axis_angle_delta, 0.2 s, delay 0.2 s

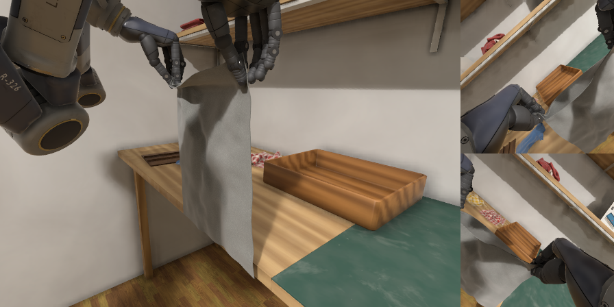R 424 -115 1087, 30 6 -95, 94 16 31, 0, tips 15 43 125, 23 51 126, 4 49 126, -13 47 122, -28 49 110. L 422 122 1079, 30 -5 -95, -94 16 -31, 0, tips 13 -43 125, 23 -53 126, 5 -48 125, -12 -47 122, -27 -49 110. Base. Camera 198 -398 1070, 56 78 -27, 81 -58 1

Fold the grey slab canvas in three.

right position: 0.5 -0.1 -1.8; rotation: -0.25 -0.97 0.00 1.0; gripper: 0.0; thumb: 0.3 3.0 -1.5; index: -0.4 -1.8 -0.8; middle: 0.1 -0.8 -0.5; ring: 0.0 0.0 0.0; little: 0.0 0.0 0.0
left position: 0.3 -0.1 -2.1; rotation: -0.28 -0.96 -0.02 1.3; thumb: 0.6 -3.0 -1.4; index: -0.4 2.1 -0.9; middle: 0.0 0.7 -0.4; little: 0.0 0.0 0.0
base: 0.0 0.0 0.0
